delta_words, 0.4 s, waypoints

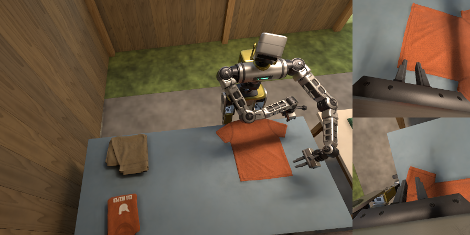R 703 1307 754, 26 97 2, 9 -1 -100, 22. L 670 1309 423, -57 82 -6, -9 1 100, 22. Base. Camera 1426, -6 85 52, 100 6 0

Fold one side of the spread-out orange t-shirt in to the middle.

R left 1 near 2 tipaway 0 L down 2 near 1 tipaway 0 B514500492
